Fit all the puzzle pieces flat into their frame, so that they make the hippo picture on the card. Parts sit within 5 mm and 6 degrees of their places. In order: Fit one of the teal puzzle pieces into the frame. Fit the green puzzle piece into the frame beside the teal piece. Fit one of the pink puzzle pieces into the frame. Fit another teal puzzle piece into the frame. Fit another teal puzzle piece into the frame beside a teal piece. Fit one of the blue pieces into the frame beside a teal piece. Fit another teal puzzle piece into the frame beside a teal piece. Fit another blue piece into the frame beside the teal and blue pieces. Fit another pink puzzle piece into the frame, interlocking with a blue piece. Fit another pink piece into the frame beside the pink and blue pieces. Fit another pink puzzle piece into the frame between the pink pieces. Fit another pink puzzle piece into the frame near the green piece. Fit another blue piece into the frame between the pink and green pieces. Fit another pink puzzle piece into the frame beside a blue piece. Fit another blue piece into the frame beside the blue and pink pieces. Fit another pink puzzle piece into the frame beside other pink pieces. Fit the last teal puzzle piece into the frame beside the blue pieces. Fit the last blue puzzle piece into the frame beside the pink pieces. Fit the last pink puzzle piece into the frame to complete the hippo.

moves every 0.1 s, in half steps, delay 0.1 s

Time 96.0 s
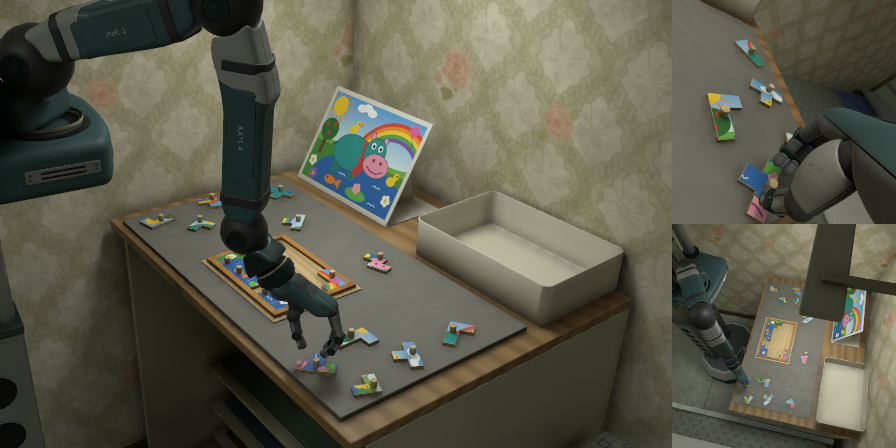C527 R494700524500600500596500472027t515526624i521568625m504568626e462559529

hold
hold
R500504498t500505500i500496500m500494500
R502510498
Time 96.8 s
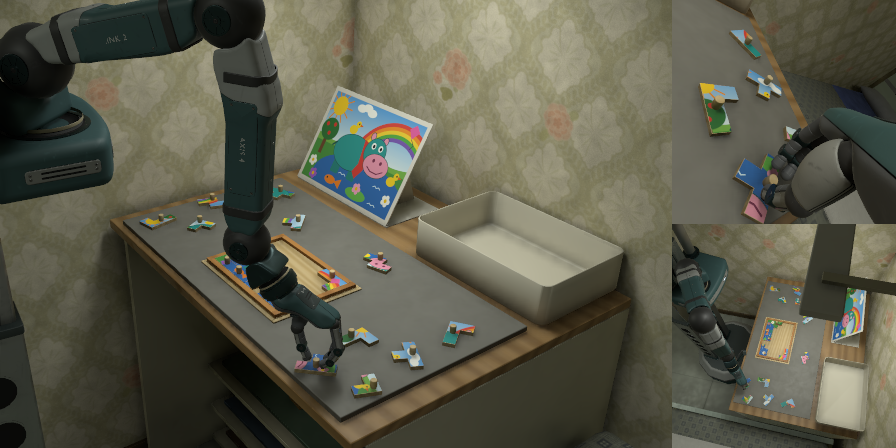C527 R494704522500600500596500471016t515531624i521563625m504561626e463563527

Rt500504500i500495500m500496500
Rt500504500i500495500m500496500
Rt499504500i500495500m500495500
Rt500501500i500499500m499500500
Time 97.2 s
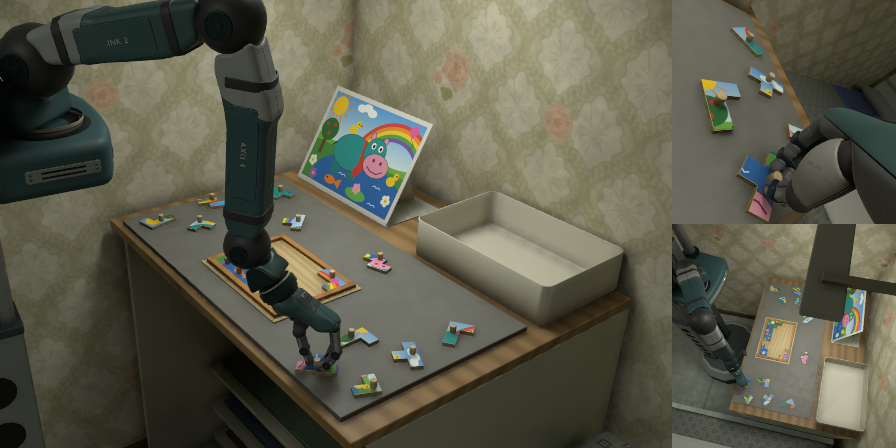C527 R494705522500600500596500471007t516535624i521558626m504555625e463564527

R500496500500500500500t500504499i500498499m500501500
R500470500
R500444502504506499500t501506499i500495499m500498500
R492436507521530496500
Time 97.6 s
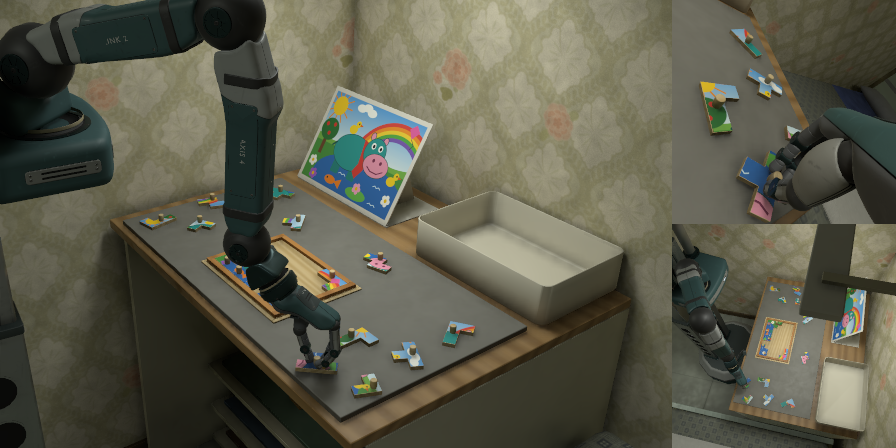C527 R494701522500600501596500471005t515536625i521558626m504554625e461558528

R485444511540556496500
R483468515549568500500i499495498
R482492517550572504500t501505498
R484502517550574513500
